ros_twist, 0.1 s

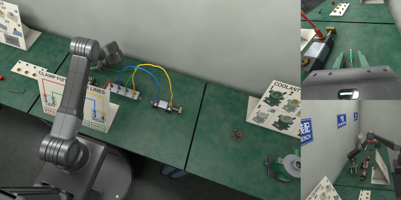R 636 211 27, -21 81 -54, 97 25 0, 40. Base. Camera 36 -381 1088, 42 12 -90, 33 -94 3

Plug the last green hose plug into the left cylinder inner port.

twist: {linear: {x: -0.005, y: 0.007, z: -0.031}, angular: {x: 0.00, y: 0.00, z: 0.00}}
gripper: {position: 0.032}
cmd_vel: {linear: {x: 0.000, y: 0.000}, angular: {z: 0.00}}
